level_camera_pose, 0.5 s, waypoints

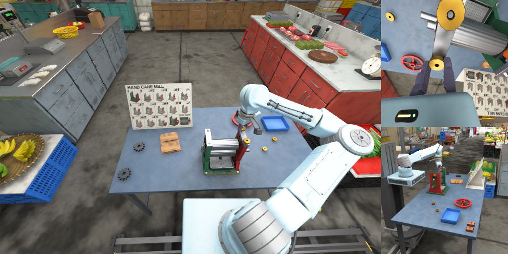R 242 529 446, 1 100 0, -86 1 -50, 27. Base. Head 0 49. Camera 779, 0 76 65, 100 0 0
R561632362501600500414501450027 B500500500 E500500

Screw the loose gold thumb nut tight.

R561632365501600500419501558018
